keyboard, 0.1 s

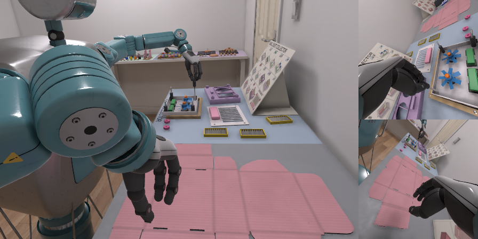R -49 252 287, 0 100 0, 45 0 89, 26, tips 15 26 124, 24 67 126, 6 67 125. L 55 296 1217, 4 100 -4, -63 6 77, 8, tips 15 -36 124, 24 -58 125, 7 -59 125. Base. Camera 418, -2 39 92, 100 6 0

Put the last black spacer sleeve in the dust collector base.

L> f3 x8
